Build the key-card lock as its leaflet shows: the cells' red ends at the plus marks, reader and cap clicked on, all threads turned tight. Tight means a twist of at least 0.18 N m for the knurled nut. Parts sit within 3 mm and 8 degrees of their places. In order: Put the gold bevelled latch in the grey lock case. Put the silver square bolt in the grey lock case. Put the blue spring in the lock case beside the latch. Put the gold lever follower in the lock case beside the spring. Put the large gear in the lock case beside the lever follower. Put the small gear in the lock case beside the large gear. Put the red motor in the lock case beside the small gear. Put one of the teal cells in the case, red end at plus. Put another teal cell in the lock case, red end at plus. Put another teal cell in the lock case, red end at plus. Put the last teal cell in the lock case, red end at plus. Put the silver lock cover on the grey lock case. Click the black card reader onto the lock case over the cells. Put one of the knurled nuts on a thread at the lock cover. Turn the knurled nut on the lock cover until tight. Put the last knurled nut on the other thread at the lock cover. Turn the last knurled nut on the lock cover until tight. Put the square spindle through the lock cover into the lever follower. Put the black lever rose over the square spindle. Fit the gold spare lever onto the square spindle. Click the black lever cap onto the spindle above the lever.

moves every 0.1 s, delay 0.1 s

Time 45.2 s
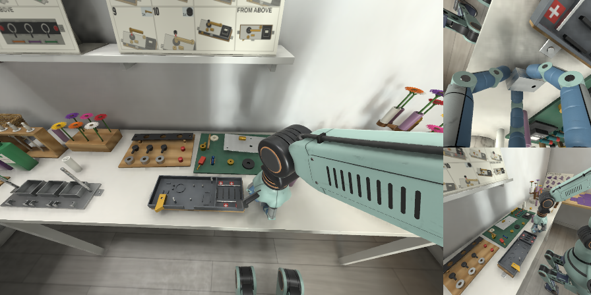C545 R533608300507599508500492600026t500481645i520511645m481511646e561507224 E503545

R500504500
R500504500
R500504500
R500504499
R500503500
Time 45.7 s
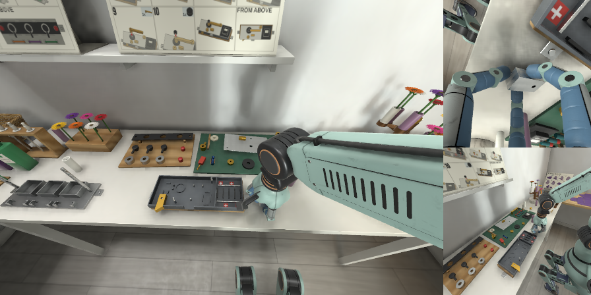C545 R533611300507599508500492600026t500481645i520511645m481511646e560507225 E503545

R500502500
R500502500
R500502500
R500502500
R500502500
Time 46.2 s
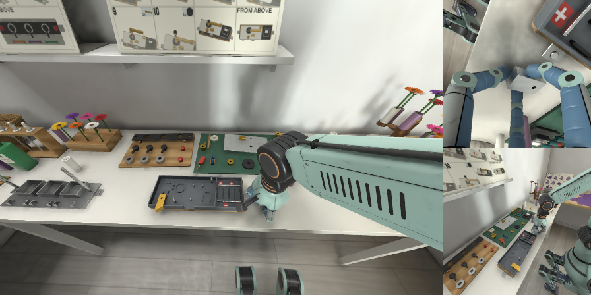C545 R533612300507599508500492600026t500481645i520511645m481510646e560507226 E503545

R500502500
hold
hold
hold
Ri490498497m510498497
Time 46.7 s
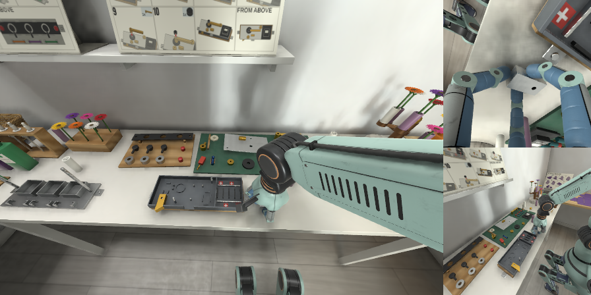C545 R533613300507599508500492600025t500482645i520511645m481510645e560507226 E503545

Rt500499500i499500500m501500500
Rt500498500i502501500m498501500
Rt500495500i503502499m497502499
Rt500491501i506504500m495504500
Rt500491501i506504500m494505500
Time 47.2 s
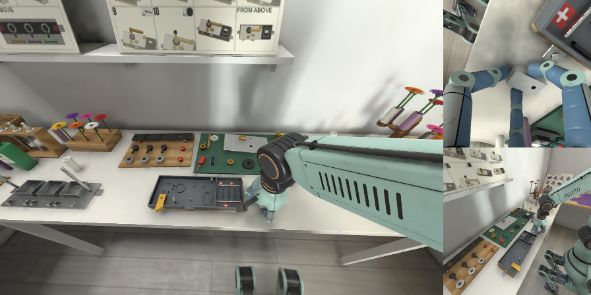C545 R533613300507599508500492600034t500477645i523513646m478512646e560507226 E503545

Rt500492501i502502501m496503501
R500501500t500493502
R500501501499501500500t500494502
R501501502498501501500t500494501
R502501504497501503500t500494501
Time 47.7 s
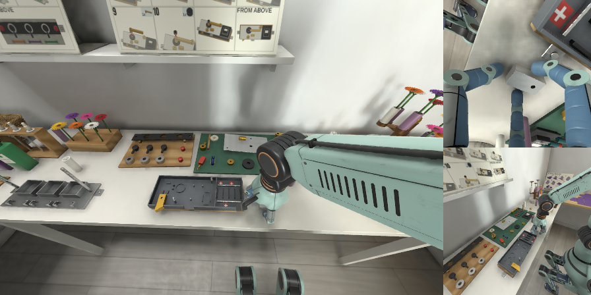C545 R533612300507600507501493600044t500471646i526515646m474515646e559507227 E503545

R503500506496501504500t500495501
R503500507496502504500
R502500506497501503500t500501500
R501500503498501502500t500503500
Rt500504499
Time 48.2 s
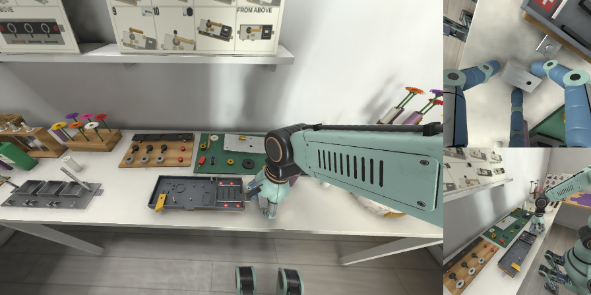C545 R534612303500600500503500600046t500467647i526515647m474515646e557508230 E503545

hold
Rt500501500
Ri500501500
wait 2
R499499499499499501500
R498499498
R498500497
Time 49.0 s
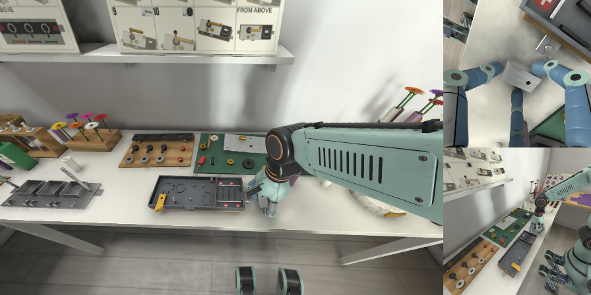C545 R534612303499600499502501600045t500470647i526516647m474515646e557508230 E503545

Ri500499500
hold
R500500500
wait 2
Rt500506500i496498500m504498500
hold
Rt500506500i496498500m504498500
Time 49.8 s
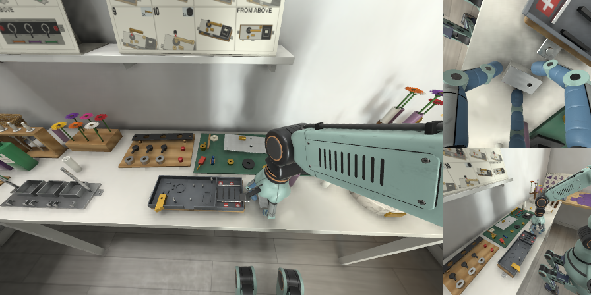C545 R533612302499600499503501600040t500473647i524514647m475514647e557508230 E503545

Rt500506500i496498500m504498500
Rt500501500i495497500m504498500
Ri499500500m504497500
Rm502499500
Rt500507498i493496497m506497498
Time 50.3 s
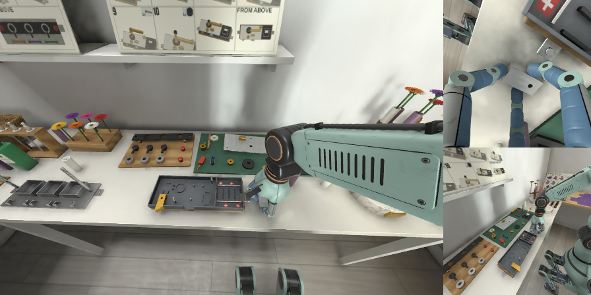C545 R533612302499600499502501600032t500476647i522512647m480511647e557508230 E503545

Rt500512496i487493495m511494495
Rt500510496i488494495m510494495
Rt500509496i487494494m512494494
Rt500507497
Rm512496495
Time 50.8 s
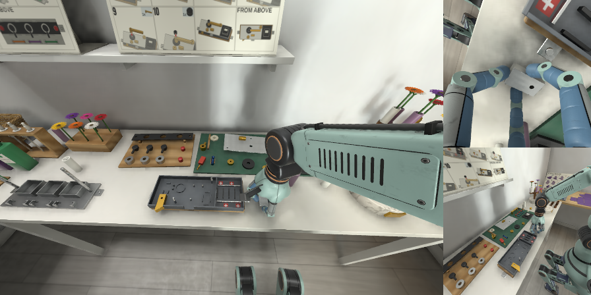C545 R533612302499600499503501600026t500481646i520511646m481510646e557508230 E503545

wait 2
R500498500
R500495500
R500492500
R499490500
R494483499i487495495m513497495
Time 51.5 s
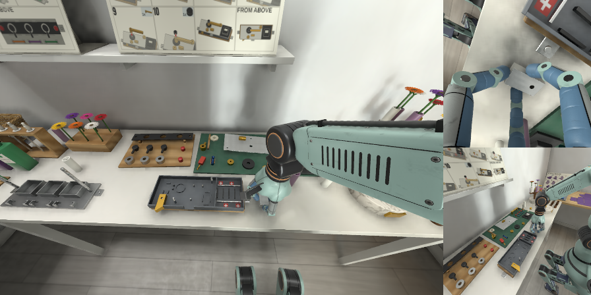C545 R533609302499600499503501600026t500481646i520511646m481510646e557507229 E503545

R488477498t500508497i485495494m514496494
R480475497t500509496i483494492m516495492
R472476497t500510496i481493491m517494492
R464481497t500509496i481492491
R458487496m518494492
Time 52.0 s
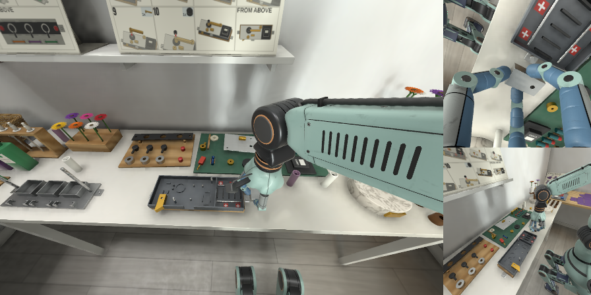C545 R521597300500600500502500600025t500482645i520511646m481511646e560508229 E503545

R453493496
R449497496
R448502496
R449505496
R452507497i480493490m518494491
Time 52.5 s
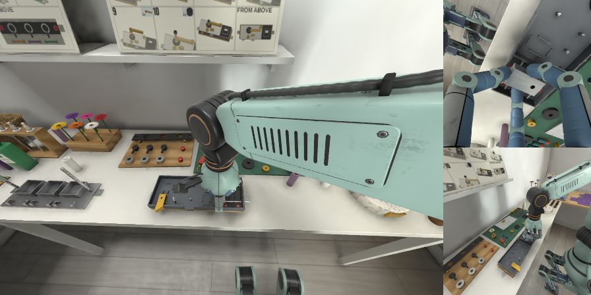C545 R494596298500600499503501600025t500482645i520511646m481511646e554509241 E503545

R456509497500501501500
R464509498
R473507498500500500500i481493491m518495491
R485504499
R495501500
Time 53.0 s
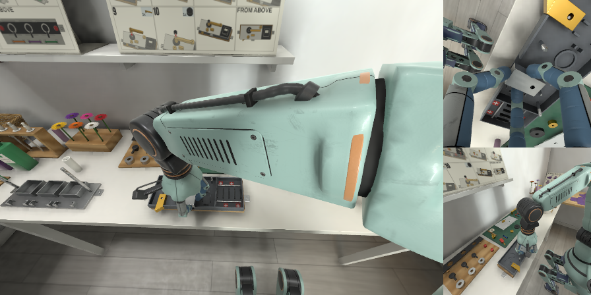C545 R477600297501600499503501600025t500482645i519512646m481511646e544512249 E503545

hold
hold
Rt500507497i481494491m518495492
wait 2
R500500499501499501500
R500500496503498502500
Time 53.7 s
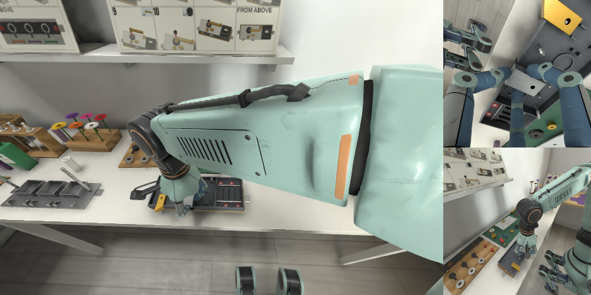C545 R477600297500600499503501600025t500482645i519512646m481511646e544512249 E503545

R500499495504498502500
R500499496
R499500498501499501500
R500502498
R500504499
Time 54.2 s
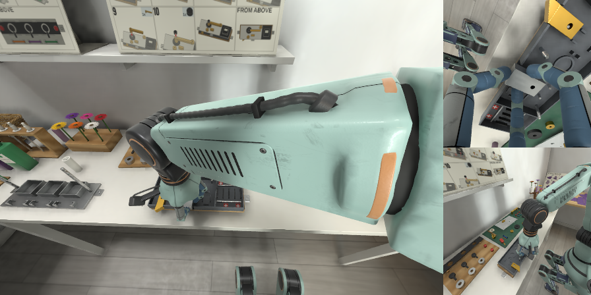C545 R476600295497600504500496600025t500482645i519512646m481511646e547511247 E503545

R500505500t500506498i480494491m519496492
R500505500
R500505500
R500505500i480494490
R500505500m519496492
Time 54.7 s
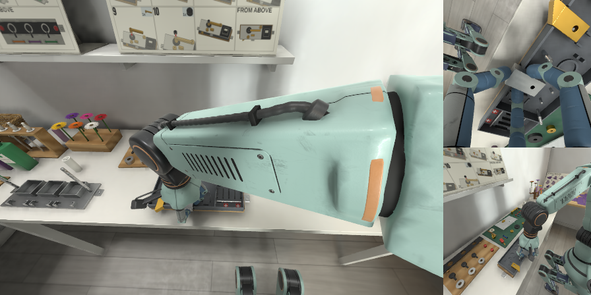C545 R476603295497600504500496600026t500482646i519512646m481511646e546511247 E503545

R500504500
R500503500m519497492
hold
hold
Rt500505497
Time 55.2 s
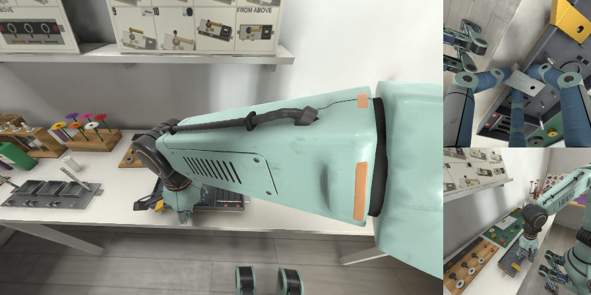C545 R476605295497600504500496600026t500483646i519513646m481512646e546512248 E503545

Rt500505498
hold
Rt500503499i488496495m511497496
Rt500501499i498499499m502500499
Rt500498500i502501500m499501500
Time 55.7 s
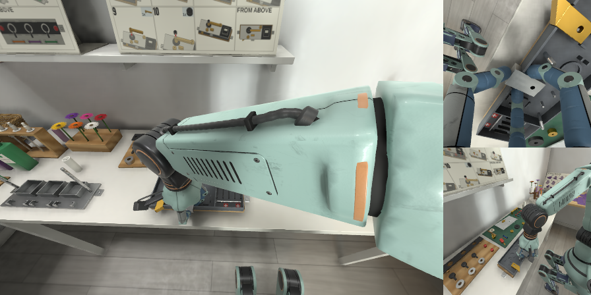C545 R476605295497600504501496600027t500482646i519513646m480512647e546512248 E503545

Rt500496500i503502500m497502500
Rt500492500i506503500m496503500
R499501500t500492501i507502500m495503500
Ri508502500m498501500
Ri509502501
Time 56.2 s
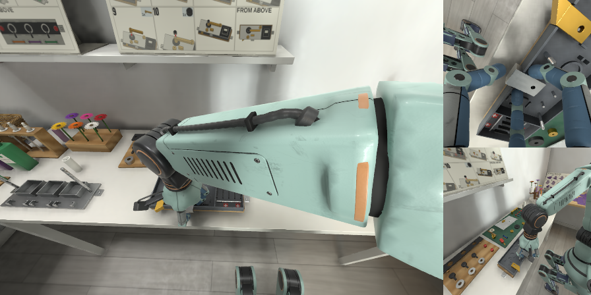C545 R476605295497600504501496600038t500473646i521514646m475515647e546512248 E503545

R499499500i509501501m501499500
R498495500t500499500i510501501
R498491500i510500501
R499487500
R500486500i506498501
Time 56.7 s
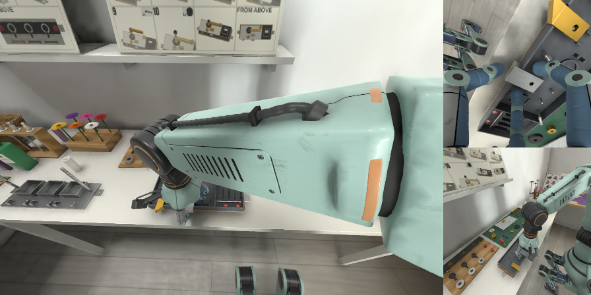C545 R476601295497600504501496600044t500472647i529516647m476514647e546511247 E503545

R500487500i501499500
R500491500i495499500
Ri493499500
hold
hold
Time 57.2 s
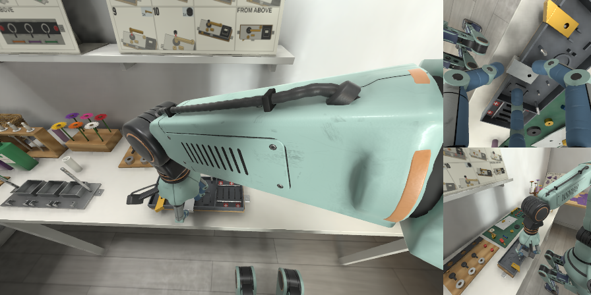C545 R476597295497600504500496600041t500472647i526514647m476514647e547511246 E503545

hold
Rt500499500i500501500m499501500
Rt500488504i510506503m490506503
Rt500469505i526515504m473515504
Rt500454501i539522501m465520502
Rt500461497i535520497m466520498
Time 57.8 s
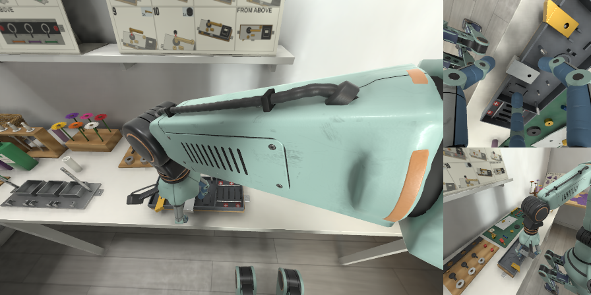C545 R476597295497600504500496600096t500442652i548528652m453527651e547511246 E503545

Ri523513495m476514495
Rt500489496
Rt500495498
hold
hold
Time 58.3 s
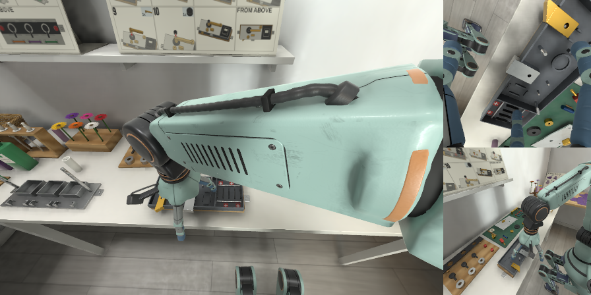C545 R476597295497600504500496600142t500417646i570541647m429541646e547511246 E503545

R500500501t500511500i492495500m508495500
R501500503t500514500i490494500m511494500
R502500504499501500500t500512500i490495500m510494500
R502501505499502499500t500508500i491495500m510494500
R502501507499502499500t500506500i491495500m510494500
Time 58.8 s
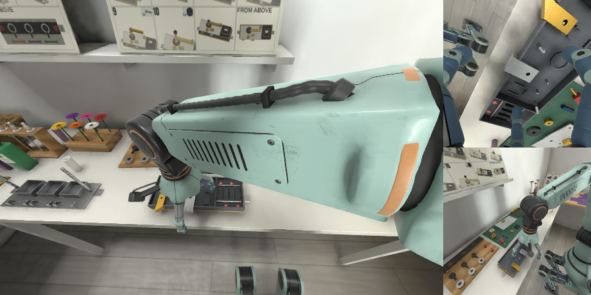C545 R477597297498600503502497600119t500432647i558534647m442534647e547511247 E503545

R503501508499502499500t500505500i491495500m510494500
R504501509499502499500t500506500i491495500m510494500
R503501510499502500500t500507500i491495500m510494500
R503501511499503500500t500508500i491494500m510494500
R504501511499503499500t500508499i490494499m510494496
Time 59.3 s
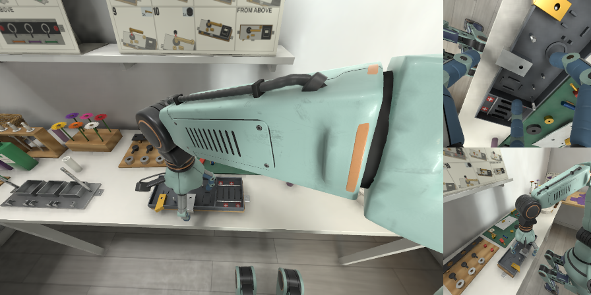C545 R479598302499600501506500600090t500442647i545526647m457525647e545512249 E503545

R504501512500503499500t500508500i490494495m510494492
R504501512500504500500t500509500i490494491m511494488
R504501513500504500500t500509499i489494487m511494489
R504501513500504500500t500512493i490494490m510494493
R504501514500504500500t500512490i490495494m509495497
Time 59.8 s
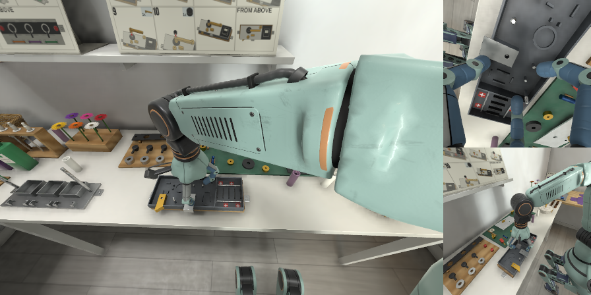C545 R481599309499600500513500599054t500457645i528516634m474515633e543513252 E503545

R504501514500504500500t500513488i491495498m505497499
R504501514500505500500t500511492i495497500m504498500
R504502514500505499500t500508496i496497500m504498500
R505501515500505499500t500506499i497498500
R504501515500505500500t500505500
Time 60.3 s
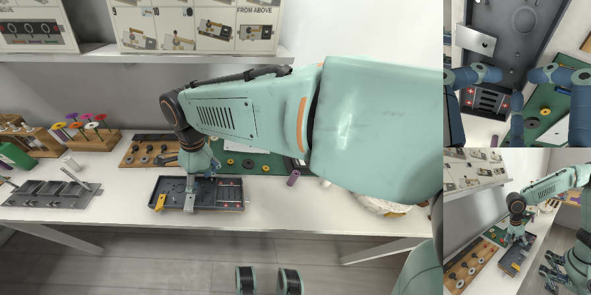C545 R483599316500600499522501598030t500473633i519511633m482511632e541515256 E503545

R504501514501505500500t500505500i498499500
R504502514501505500500
R504502515500505500500t500504498i496498498m504498498
R504502515500504500500t500501499i498499499m502499499
R504502514500504500500t500504498i494497497m506497497
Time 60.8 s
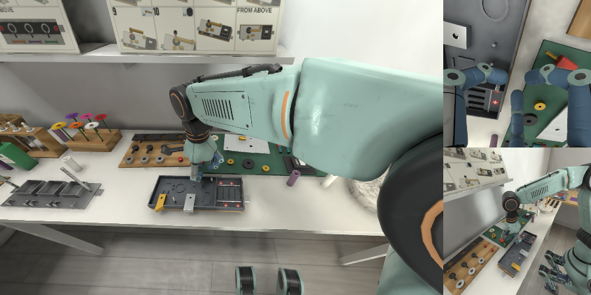C545 R485600325500600499530501595021t500480632i515509631m485509631e539517260 E503545

R504502514501505500500t500501500i499500500m501499500
R503503514501505500500t500500501i502501501m498501501
R503504513500505500500i504502502m496502502
R503504513500505500500
R503504513500504500500
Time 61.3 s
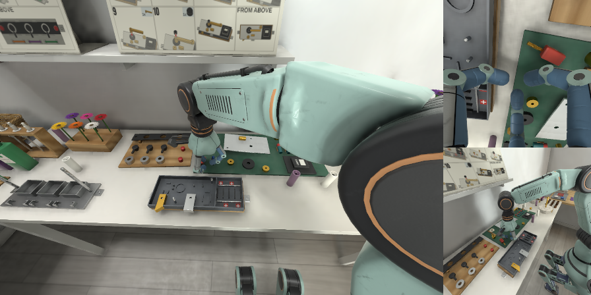C545 R487602332500600500539501592022t500480632i516509632m484510632e537520264 E503545

R503504512500504500500
R503504512500504500500
R503505511500504500500
R502505511500504500500
R502505510500503500500
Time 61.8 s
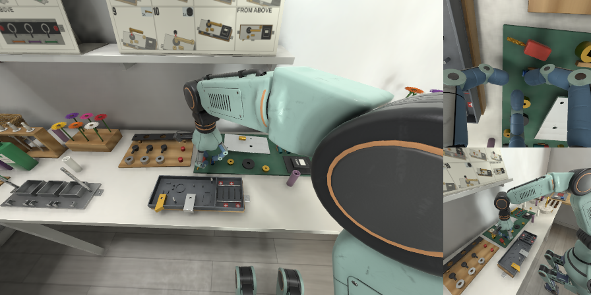C545 R489604338500600499546501589023t500480632i517510632m483510632e535523268 E503545

R502506510499503500500
R502505509499503500500
R502505508499503500500
R502505507499503500500
R502504507499502500500
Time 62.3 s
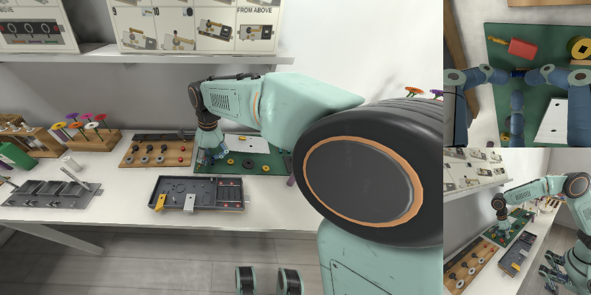C545 R490607343500600497551503586023t500480632i517510632m483510632e534526272 E503545

R501503506499501500500
R501504505499501500500
R501503504499501500500
R500502503
R500501501
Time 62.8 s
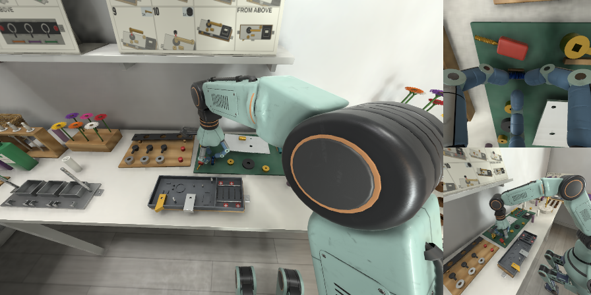C545 R490608345499600495552505585023t500480632i517510632m483510632e533528275 E503545

hold
hold
R501502501499500499500
R501504501498500499500
R501507501
R501508500
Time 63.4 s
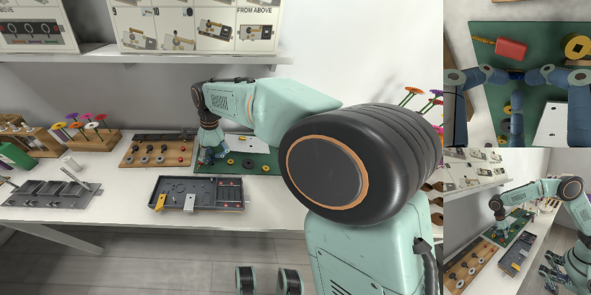C545 R490610346500600493552506585023t500480632i517510632m483510632e532529276 E503545

R500508500
R500507500
R500505500
R500503500
R500502500
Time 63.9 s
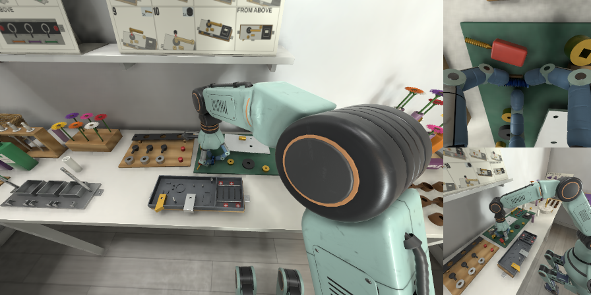C545 R491613346500600493552506585023t500480632i517510632m483510632e532530277 E503545

hold
hold
hold
Rt500506500i496498500m504498500
hold
Ri500501500
